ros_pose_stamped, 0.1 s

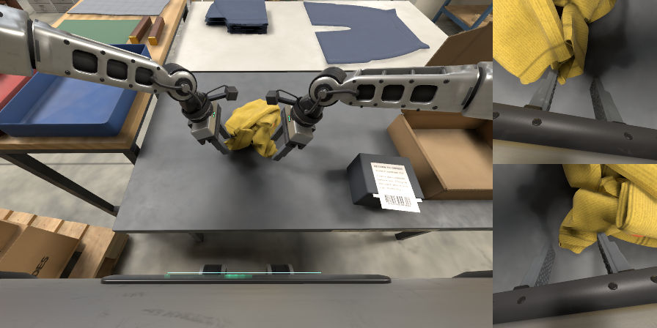R 439 -84 31, 0 37 -93, 100 0 0, 60. L 453 59 32, 0 -37 -93, -100 0 0, 46. Base. Head 0 58. Camera 109 0 468, 53 0 -85, 0 -100 0
right_pose: {position: {x: 0.4393, y: -0.0843, z: 0.0305}, orientation: {x: -0.695, y: -0.694, z: -0.133, w: 0.136}}
right_gripper: {position: 0.0600}
left_pose: {position: {x: 0.4527, y: 0.0592, z: 0.0317}, orientation: {x: 0.694, y: -0.694, z: 0.134, w: 0.136}}
left_gripper: {position: 0.0460}
base: {forward: 0.0000, left: 0.0000, turn_left: 0.000}
head: {pan: -0.002, tilt: 1.013}

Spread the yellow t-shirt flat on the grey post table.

right_pose: {position: {x: 0.4393, y: -0.0793, z: 0.0185}, orientation: {x: -0.695, y: -0.693, z: -0.133, w: 0.136}}
left_pose: {position: {x: 0.4527, y: 0.0542, z: 0.0187}, orientation: {x: 0.694, y: -0.694, z: 0.134, w: 0.135}}
head: {pan: 0.001, tilt: 1.012}
